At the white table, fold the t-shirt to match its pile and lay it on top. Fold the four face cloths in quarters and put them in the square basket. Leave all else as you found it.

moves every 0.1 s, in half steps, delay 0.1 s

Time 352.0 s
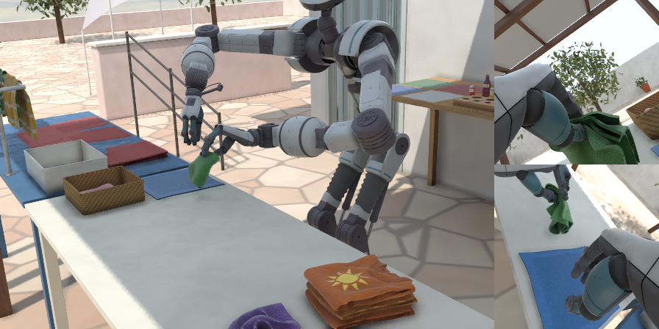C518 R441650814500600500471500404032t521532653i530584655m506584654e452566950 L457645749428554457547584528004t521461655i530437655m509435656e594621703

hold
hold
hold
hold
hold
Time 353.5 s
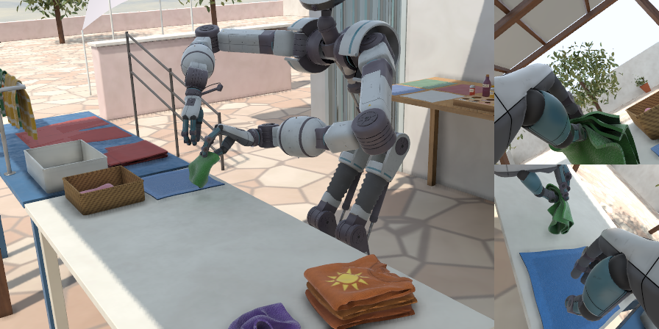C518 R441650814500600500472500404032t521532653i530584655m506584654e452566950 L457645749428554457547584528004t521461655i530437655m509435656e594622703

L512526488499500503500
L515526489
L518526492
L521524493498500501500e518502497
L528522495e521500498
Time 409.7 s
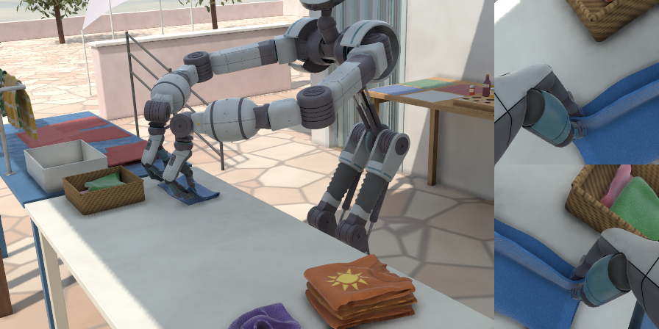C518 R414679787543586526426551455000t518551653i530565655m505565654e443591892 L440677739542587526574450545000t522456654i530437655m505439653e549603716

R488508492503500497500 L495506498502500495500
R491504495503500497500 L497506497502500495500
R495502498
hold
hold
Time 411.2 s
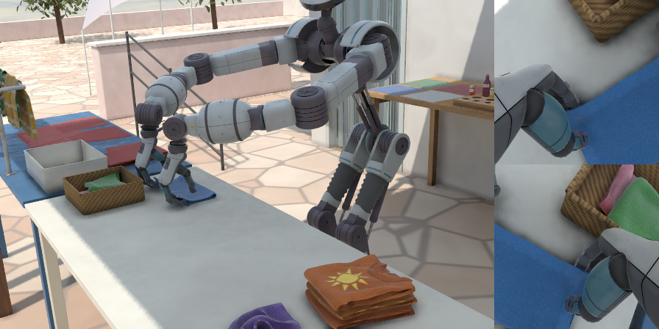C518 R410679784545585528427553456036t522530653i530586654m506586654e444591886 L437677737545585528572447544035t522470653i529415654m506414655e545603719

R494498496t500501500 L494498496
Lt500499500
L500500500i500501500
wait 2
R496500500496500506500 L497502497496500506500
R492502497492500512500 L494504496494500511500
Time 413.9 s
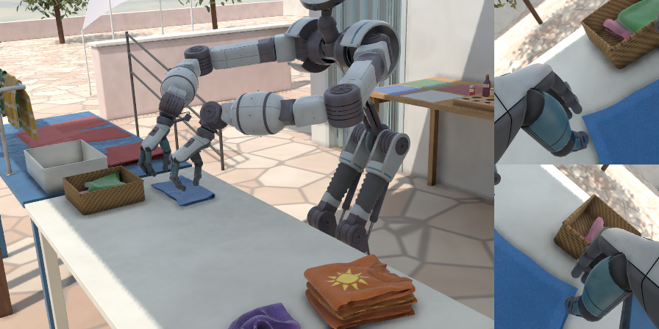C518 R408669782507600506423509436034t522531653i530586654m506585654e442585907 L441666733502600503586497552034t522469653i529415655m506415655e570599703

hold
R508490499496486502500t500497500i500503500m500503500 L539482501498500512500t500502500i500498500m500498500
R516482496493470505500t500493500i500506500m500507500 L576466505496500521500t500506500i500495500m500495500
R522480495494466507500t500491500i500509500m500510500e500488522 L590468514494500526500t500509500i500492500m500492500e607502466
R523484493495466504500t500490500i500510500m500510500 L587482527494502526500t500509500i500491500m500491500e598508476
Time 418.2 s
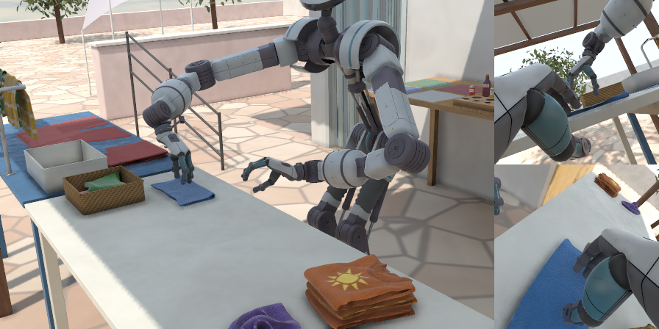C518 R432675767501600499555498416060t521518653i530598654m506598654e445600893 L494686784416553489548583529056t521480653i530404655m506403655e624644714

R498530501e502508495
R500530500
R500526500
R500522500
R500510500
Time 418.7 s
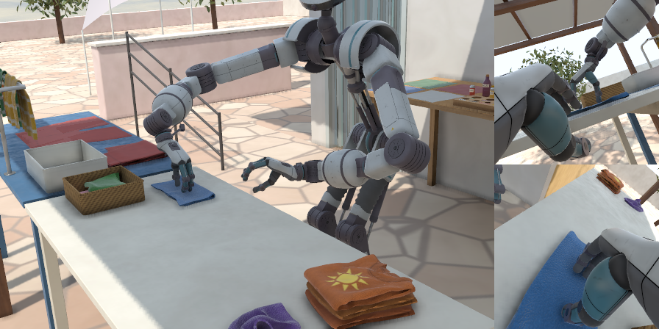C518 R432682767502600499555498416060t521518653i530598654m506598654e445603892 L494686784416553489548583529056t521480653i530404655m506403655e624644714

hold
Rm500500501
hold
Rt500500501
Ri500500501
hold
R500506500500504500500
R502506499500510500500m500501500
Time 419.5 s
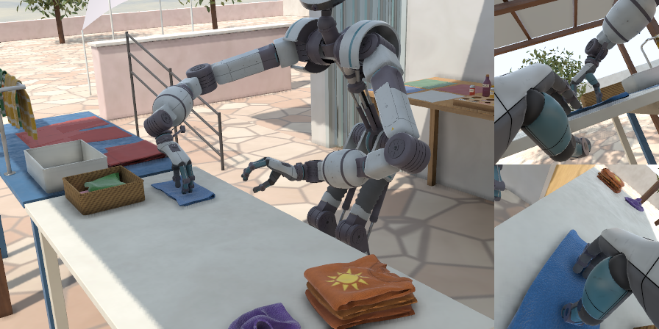C518 R432682767501600499554498416060t521518654i530598655m506598655e445603892 L495686784416553489548583529056t521480653i530404655m506403655e624644714

R502504499500516500500
R504506498499518498500t501500500i500501500
R504506498499520498500 L499500498
R504506500500522500500
R505504502500522500500i501502500e495484519
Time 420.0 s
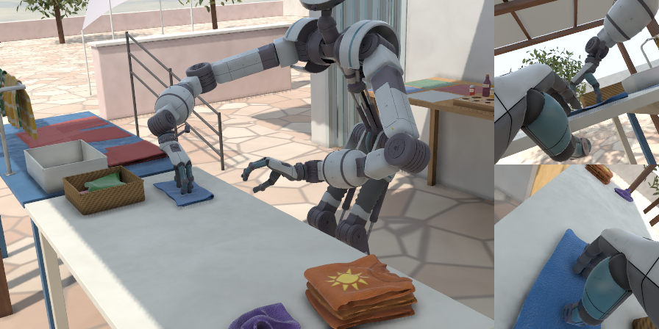C518 R432682767501600499539499408060t520518654i530597655m506598655e445601896 L495686784416553489548583529056t521480653i530404655m506403655e624644714

R507504501500524500500t502500500i501502499
R506506500497526499500t503500499
R506504500497526499500
R507504501500528500500i500502500
R511504500500528500500i499501500e496474510
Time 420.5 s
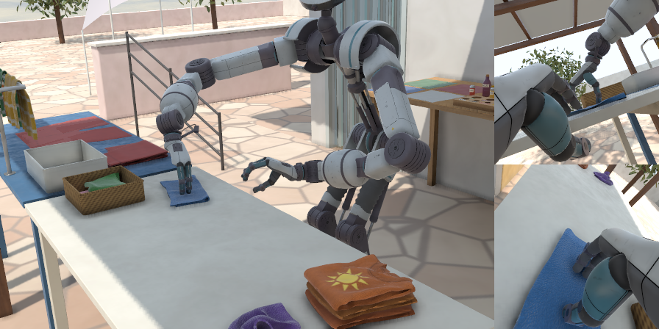C518 R434682767500600498516498401060t521518652i531599654m506599655e444597900 L494686784416553489548583529056t521480653i530404655m506403655e624644714

R511504500499528498500t502500501e496472510
R510504502499530498500
R510504504500530500500m500499500
R512506504500530500500i500500501
R512506504500530500500
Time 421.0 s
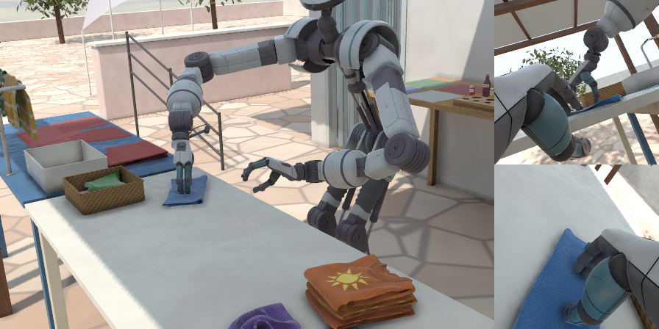C518 R436682767500600498492498400060t522518653i530599654m506599655e443591902 L495686784416553489548583529056t521480653i530404655m506403655e624644714

R512506504500530500500
R512506504500532500500t501499500
R514506503500532500500m500499499e503518503
R512504504500530500500
R512506504500530500500
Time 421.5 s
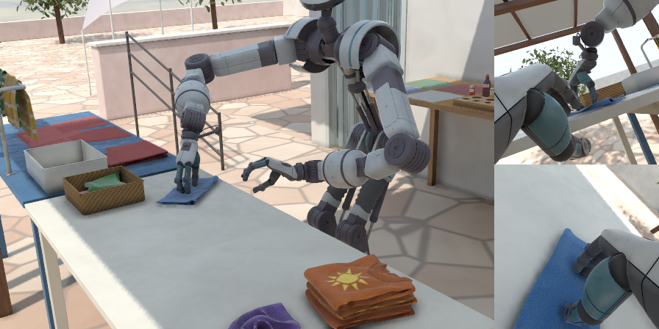C518 R439682768499600499464499407060t521518653i530599655m506598654e443595903 L494686784416553489548583529056t521480653i530404655m506403655e624644714

R512506504500530500500t502498500i500499499
R512504504500528500500
R512506504500528500500m500500501
R512504504500528500500e503516492
R512504504500526500500t501499501e502512490
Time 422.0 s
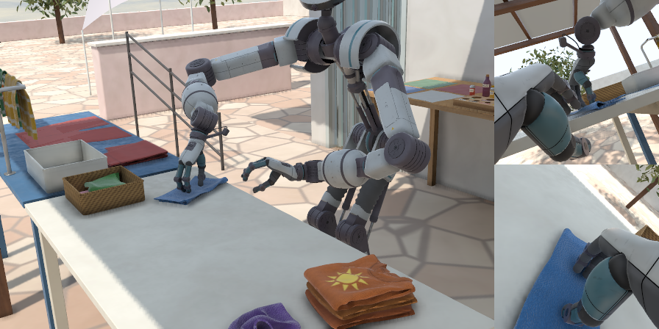C518 R442682769499600499441499420060t522517653i530598654m506598654e444600902 L494686784416553489548583529056t521480653i530404655m506403655e624644714

R510506504500524500500i500500501e502514490
R510506504500524500500e504514490
R513506505500522500500
R512506504500520500500
R510506504501520502500
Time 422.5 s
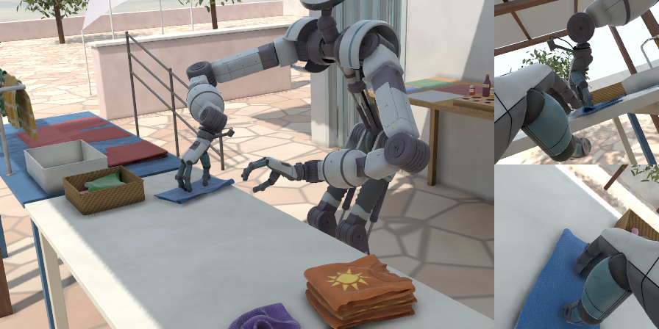C518 R445682769499600498425498434060t521518654i530598655m506598655e445603900 L494686784416553489548583529056t521480653i530404655m506403655e624644714

R510506504501518502500
R510506504500514500500t501498500
R507506501500508500500
R503506501
hold
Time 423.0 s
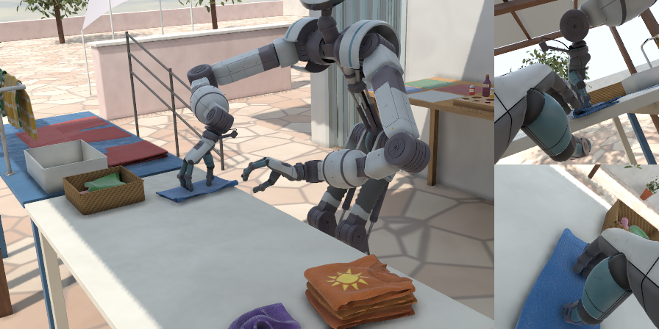C518 R447682770498600499418498443060t521518654i530598655m506598655e446605898 L495686784416553489548583529056t521480653i530404655m506403655e624644714

Rt502498499i501500499
hold
R505506502500504500500
R512506504500508500500m499499500
R517504504500510500500t501498501
R519504505500512500500e502504488
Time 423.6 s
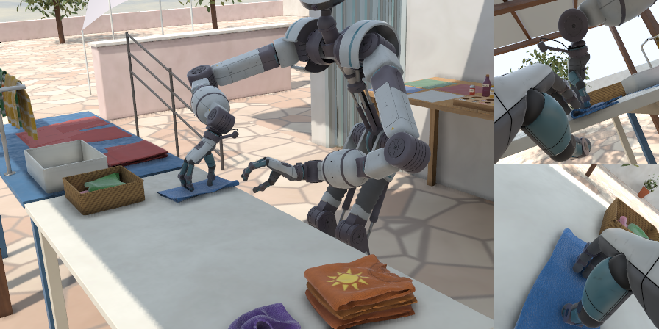C518 R448682771498600499415498447060t522518653i530598654m505598655e446607897 L494686784416553489548583529056t521480653i530404655m506403655e624644714

R519506505502514499500i499500501
R519506505502512499500
R517506504500510500500
R515506505500510500500m501500500
hold
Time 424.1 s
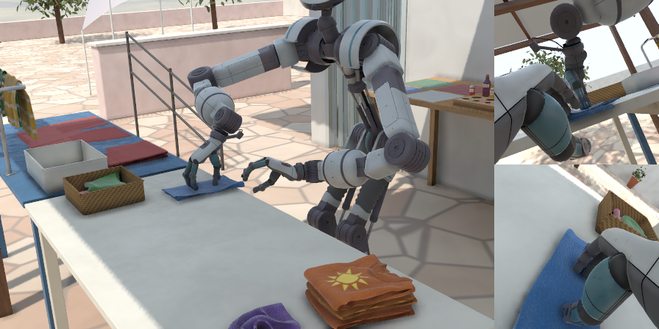C518 R452682772498600499410498456060t522518653i530599655m505598655e447608894 L495686784416553489548583529056t521480653i530404655m506403655e624644714

Rt500497500
R503506501i500499499
hold
R503502501t500500501i500498500m500498500
R503486503496498502500t500503500i500498500 L505500491503504503500
R503468507491496504500t500510499i500494500m500497499 L508500484506508504500
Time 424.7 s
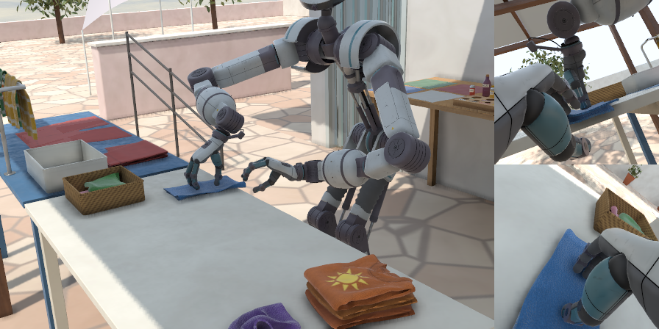C518 R453681772498600498410497457058t522519654i530597654m506597655e447608895 L495686783415552490548583529056t521480653i530404655m506403655e625643714

R504462514485496506500t501516498i500490499m500495499e494488537 L506500489
R506470519483496507500t499498500i500501500m500501500e495492545 L503500497500504500500
R512478528480494510500m500502501e502502556 L500498500
R515480535478494516500t499491501e505508565 L497498499500500500500
R513490525485496511500 L500500500
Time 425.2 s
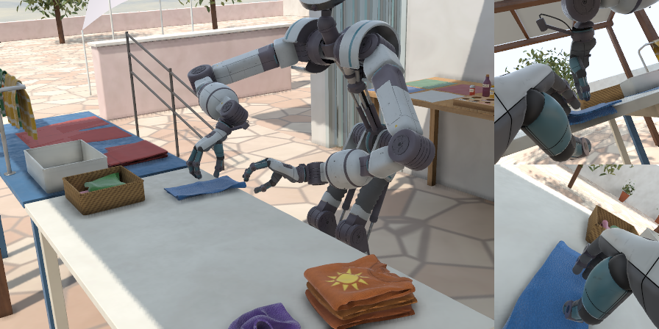C518 R456672778488597480413480454055t521520653i530596654m506596655e446607908 L495686782415552494548583529056t521480653i530404655m506403655e626641712

R506498508
R500500500498500501500
R499502498
hold
hold
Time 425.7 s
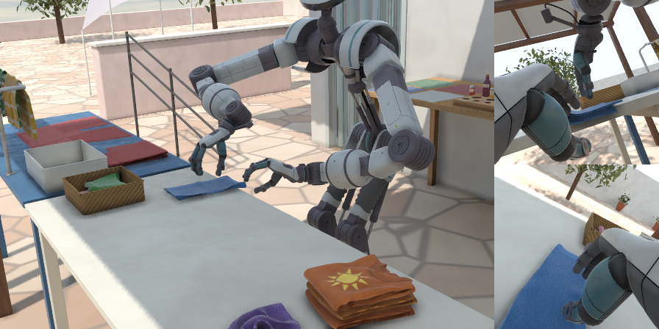C518 R456672778487597478414478454056t521520653i530596654m506596655e447608910 L496686782415552494548583529056t521480653i530404655m506403655e626641712

R501500502498500501500
R509496511493498505500
R516494524487496510500
R522494532482496514500 L500498500
R526496537478494516500e515520557
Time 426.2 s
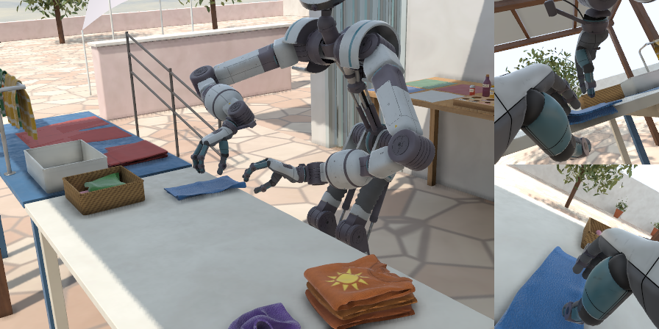C518 R459670782481594470417469455056t521520653i530596654m506597655e448611917 L496686782415552494548583529056t521480653i530404655m506403655e626641712

R531500539476492516500e519524561 L498498501
R536502539474492520500e524530564
R541508541472490522500e530536566
R544510542472488522500e533536564
R546514542472488522500e534538560 L502500499499500503500
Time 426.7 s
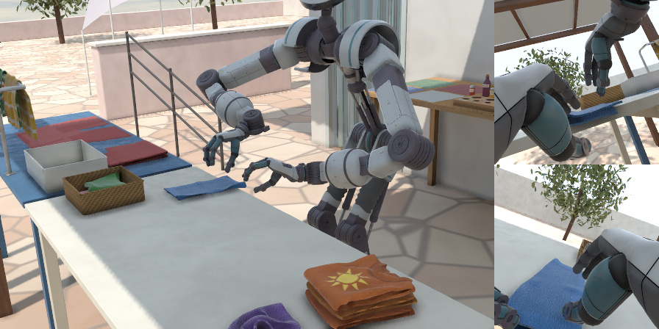C518 R468670792469579447429444458056t521520653i530596654m506597655e455619934 L495685782415552494548583529056t521480653i530404655m506403655e626641712

R546518537473488524500e534538551 L500498500
R550526531476490525500e534544536 L500500500499500503500
R548532527477492527500e534550518 L497498499499500503500
R547550519480496526500e530556500 L495498498497500503500
R541560509483498522500e528558484 L491496495496500506500
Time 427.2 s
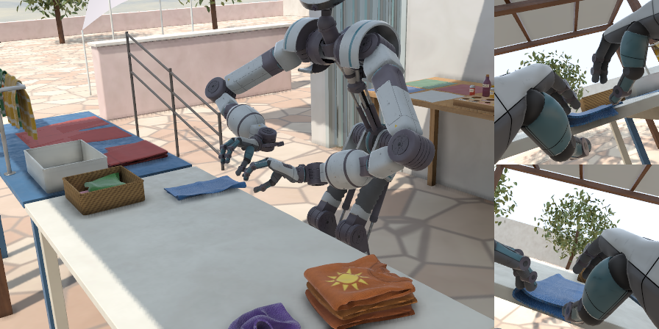C518 R480677800457557429448421468056t521520653i530596654m506597655e464631942 L495685782413549493546585527056t521480653i530404655m506403655e626641712

R514556496486498519500e519544479 L482496488496500506500
R488546488491498515500e509528479 L479498485496500506500
R485524489495500509500 L485496489498500505500
R494508496499500503500
hold
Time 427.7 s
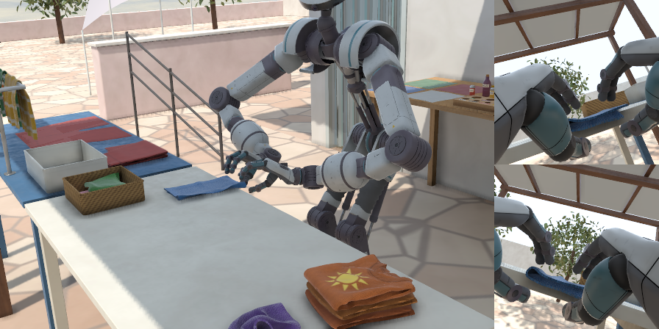C518 R480685798452546425458413474056t521520653i530596654m506596655e467638937 L491683779411545492542587525056t521480653i530404655m506403655e624642712

hold
hold
hold
hold
R499500498 L500502500
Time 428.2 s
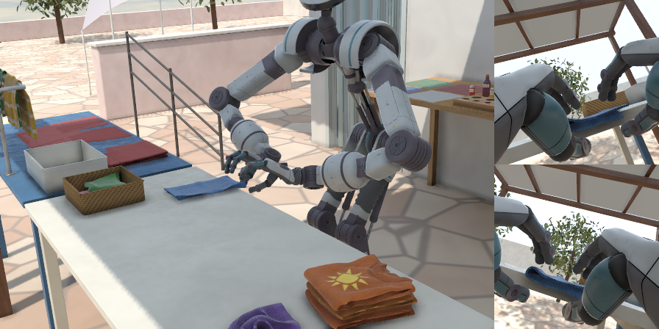C518 R480685798452546425457413474056t521520653i530596654m506596655e467638938 L491684779411545492542587525056t521480653i530404655m506403655e624642712

hold
hold
hold
R494500496 L494500496
R488500492498500501500 L486500493
R483500490 L480500489
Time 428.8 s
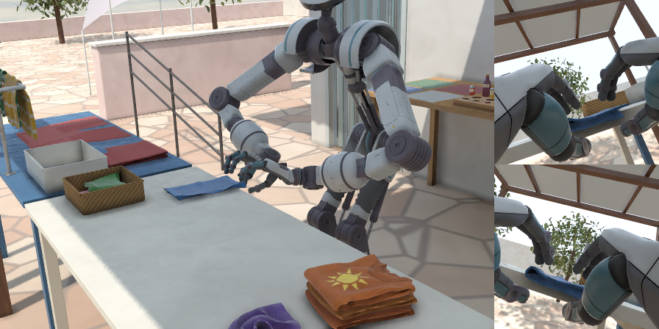C518 R478685797452545425458413475056t521520653i530596654m506596655e467638937 L489684778411545492542587525056t521480653i530404655m506403655e623642713

R480500489499500503500 L479500487
R477500486 L477498486
R474500485e491492489 L474498485
R475496487e489490489 L474498485
R479494487e492490492 L479494487
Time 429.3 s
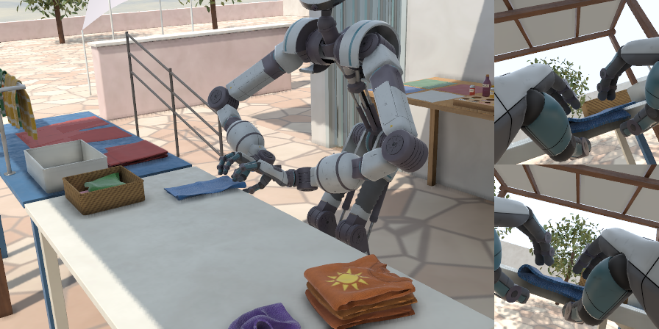C518 R472685793452545425459412475056t521520653i530596654m506596655e465637935 L483684774411545492542587525056t521480653i530404655m506403655e620641712

R488484492e493490499 L488484492
R494472496501500497500 L494474496499500498500
R497472497502500495500 L497472497502500495500e497484488
R494472496504500494500 L494470496504500494500e497480488
R492478497505500491500 L491478495505500491500e498482490
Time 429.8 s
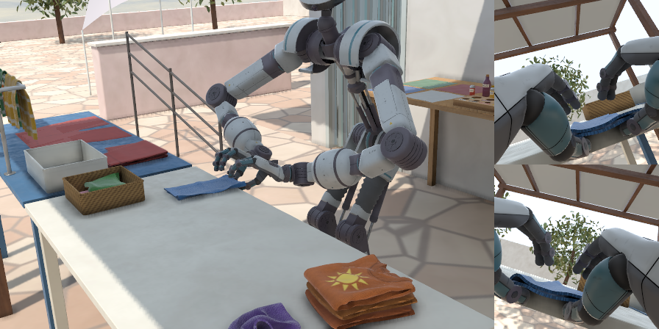C518 R470679792453547426456414473056t521520653i530596654m506596655e463633935 L481677773412548493544586527056t521480653i530404655m506403655e620638710

R491482495505500491500 L491484495505500491500
R497490497504500494500 L494490496504500494500
hold
R500500500
hold
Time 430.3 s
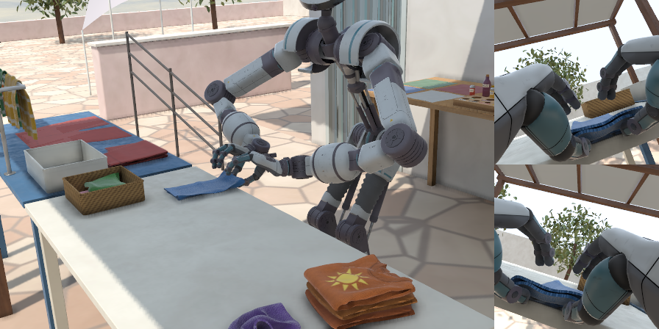C518 R469677791455551427452417471056t521520653i530596654m506596655e462631936 L480675772415552494548583529056t521480653i530404655m506403655e620636709

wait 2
R500500500502500499500t500505500i500498500m500497500 Lt500497500i500503500m500503500
R500500500501500497500t500507500i500495500m500495500 L503500501501500497500t500494500i500506500m500506500
R501502502501500497500m500495500 L503502501
R501504502501500497500t500501500i500496500m500495500 L503504501501500497500t500496500i500506500m500506500
R503504501503500497500t500499500i500496501m500495500 L503506501503500497500t500497500i500506500m500506500
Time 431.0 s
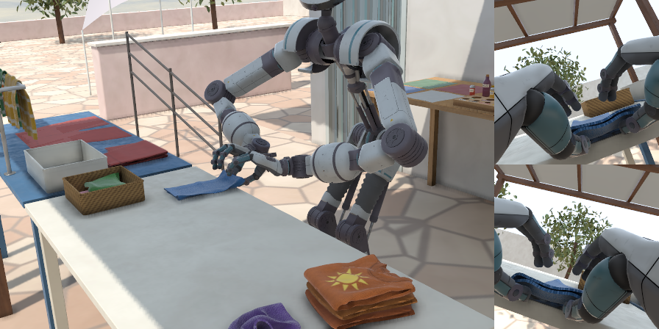C518 R469677791456553427451418470045t521525653i530591654m506591655e462630937 L480676773415553495549582530044t522474653i530410655m506410655e620636708

R503504501503500497500i500496500m500495500 L503504501503500497500t500497500i500506500m500506500
R503504501t500498500i500495500m500495500 L503504501501500497500t500497500i500506500m500506500
R501506502501500497500i500494500m500495500 L503504501501500497500t500496500i500506500m500506500
R501506502i500495500m500495500 L503504501t500496500i500506500m500506500
R503504503i500494500m500495500 L503504503t500496500i500506500m500506500
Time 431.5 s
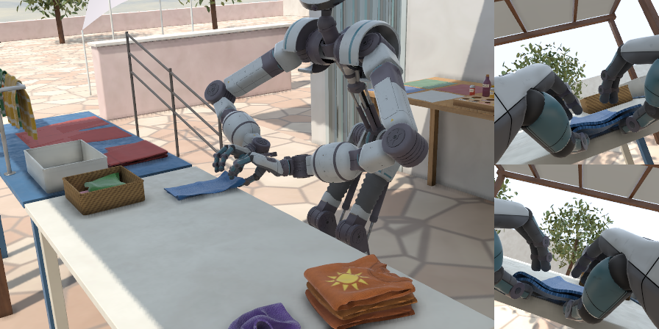C518 R470679792458555428449420469039t521523653i530583655m506582655e462630937 L481677773417555495551580531029t522470653i529420655m506420655e620635708

R503504503i500494500m500495500 L503506503t499496500i500506500m500506500
R503504503i500494500m500494500 L503504503t499496500i500506500m500506500
R503504501i500494500m500494500 L503504501t500495500i500506500m500506500
R503506501i500494500m500494500 L503504501t500495500i500507499m500506499
R505506502i500494500m500494500 L503504503t500495500i500507499m500506499
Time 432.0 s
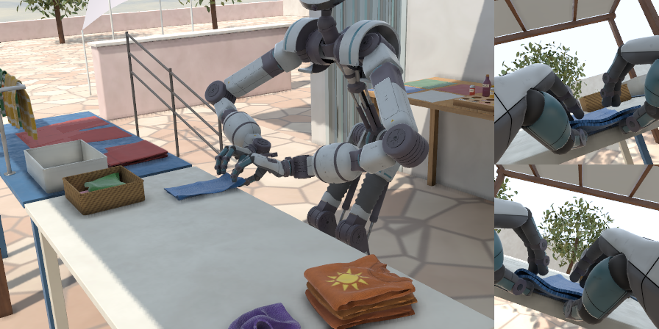C518 R471680792458555428449420469030t521523653i529574655m506573655e462631937 L482679773417555495551580531013t521463653i529430655m506429655e621636709

R505504502i500494500m500494500 L503504503t500495500i500506500m500506500
R503502501i500494500m500494500 Lt500495500i500504500m500505500
Ri500493500m500494500 Lt500494500i500506500m500505500
Ri500493500m500494500 Lt500493499m500505499
Rt500506500m500499499 Lt500496499i500504499m500502499
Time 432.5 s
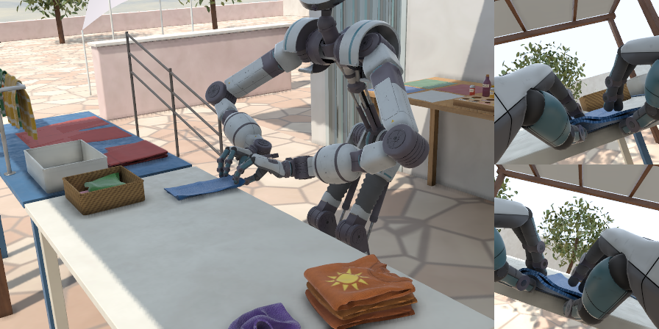C518 R471681793458555428449420469022t521523653i530566656m506565655e463632937 L483679774417555495551580531004t522460654i530435655m505435655e621636709

Rt501516498i500492497m500497498 Lt501482495i500511496m501506497
Rt500507500i500498500m500498500 Lt503469489i499520492m501510495
Rt500505500m500497500 Lt504460483i498526488m501514493
Rt499505501
Rt500508500m500499500 Lt504460483i498526488
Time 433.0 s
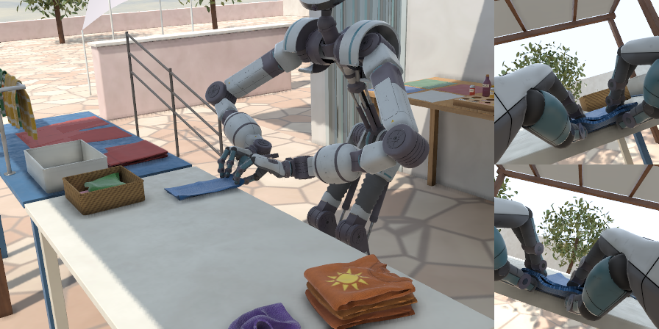C518 R471681793458555428449420469006t522534653i530560654m506561654e463632937 L483679774417555495551580531000t522458654i531437655m503439654e621636709

Rt500509500
Rt500509499 Lt504459482i498527487m504512494
Rt500507500
Rt501518495i499491496m500495497
R498490501t503531489i499481492m501490495e493490499 L497490499m500513493
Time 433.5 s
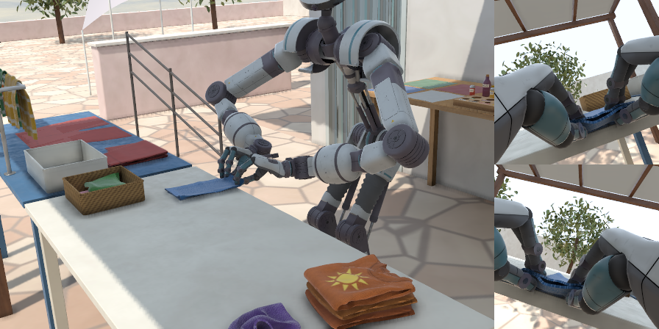C518 R471680792458555428449420469002t522540654i530563655m506561655e463632937 L483679774417555495551580531000t522458654i530437655m508438655e621636709

R497478499502500499500t504539483i499474488m501487493 L497478499501500497500
R494468496505500496500 L495468498502500495500e495480487
R491462495505500491500t505539483i501474488 L491462495505500491500e492474486
R485458491507500486500 L485458489508500488500e491468484
R478456488510500483500t504539483 L477456486510500483500e485462480
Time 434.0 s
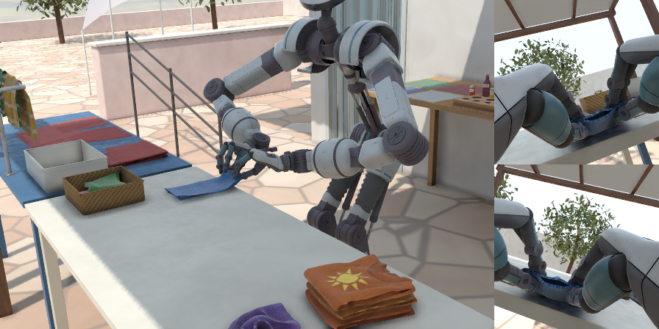C518 R470673792460559430445424466000t522541654i529562655m504558653e460625938 L481672773420559497555577533000t523458654i530437655m511439655e620631706

R472458486513500479500 L472458484513500479500e480458478
R470460484513502479500 L468460481514500477500e476456478
R464460480514502477500t504540483 L464462480514502477500e469452478
R460464478515502474500 L460464478513502475500e463448479
R456468477515502474500 L454468474515502474500e459446480
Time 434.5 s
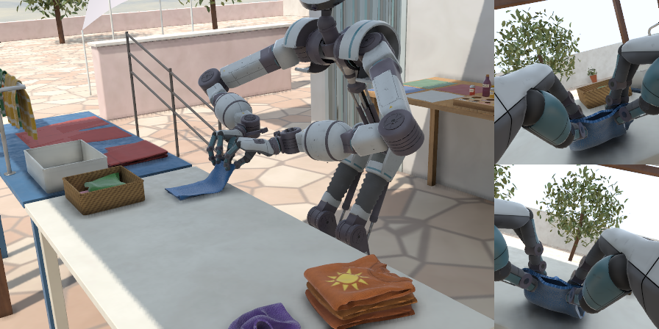C518 R461662787475575439429443459000t522541654i530562655m504557653e453612936 L472661768435575507571557542000t523458654i530437655m511439655e612619700

R456478477517500473500 L454478474514502472500e456446484
R456482477517500473500 L452482474514502472500e453446485
R453484476516502472500 L452484474516500472500e450444489
R453490476516502472500 L454490474516500472500e449446491
R453490476516502472500 L454492472516502472500
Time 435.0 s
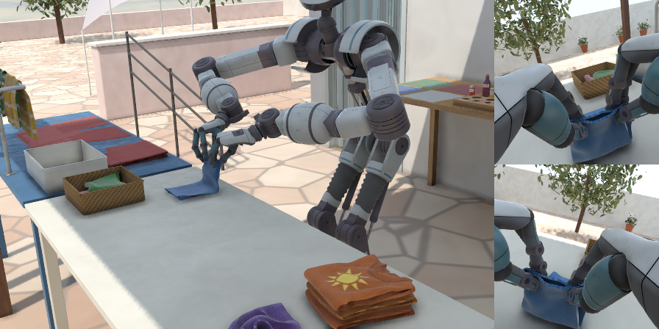C518 R449658781495587452417469453000t522541654i530561655m504557653e447597930 L460657762456588520583531547000t523458654i530437655m511439655e599604696

R453498476518502471500 L452500474516502470500
R451500475517502473500 L449500471516502472500
R451510477517502473500e486456456 L452510473516502472500
R453514476516502472500e488460455 L454516472514500472500
R456516477514502472500e490470454 L455518475513500473500
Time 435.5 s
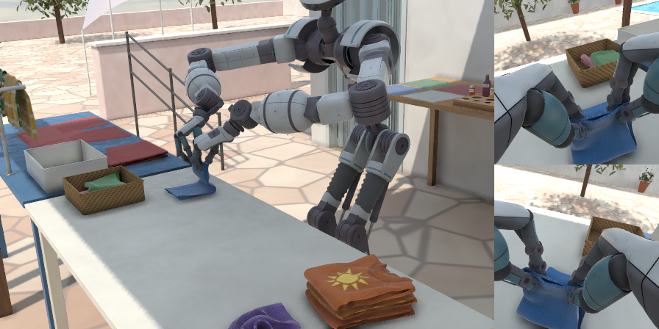C518 R437660774519592466412500452000t522541654i530561654m504557653e443586919 L448659755481592534588501548000t523458654i530438655m511439655e584593697

R459524480515502474500e492482456 L458522476513502473500
R460526482513502475500e494490455 L461526479513502475500
R463528483512502478500e496496454 L463530479512500476500
R468534485512502478500e498506453 L468534481510500476500
R470530486513502479500e499510457 L472530484510500478500
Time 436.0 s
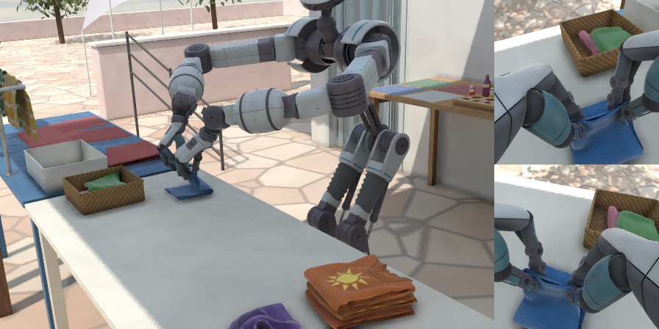C518 R428668770540589477415526455000t521541654i530561654m504557653e442584906 L438666751503589546586474545000t523458654i530438655m511439655e568591703

R474528489511502480500e501512461 L477528486509500481500
R479530491510502483500 L479530487508500482500
R482526492509500485500 L482526488508500484500
R485524495507500486500 L488526492507500486500
R490516498505500491500 L493516494502500490500
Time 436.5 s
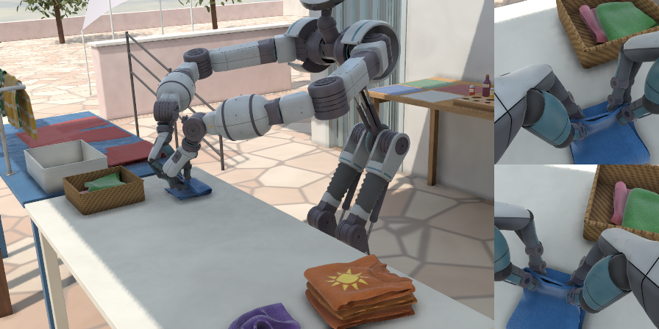C518 R424674767553583483420543458000t521541654i530561654m504557653e442589896 L434673748517583553580457541000t523458654i530438655m511439654e557595709

L497504497500500496500
R501500502500500500500
hold
hold
hold
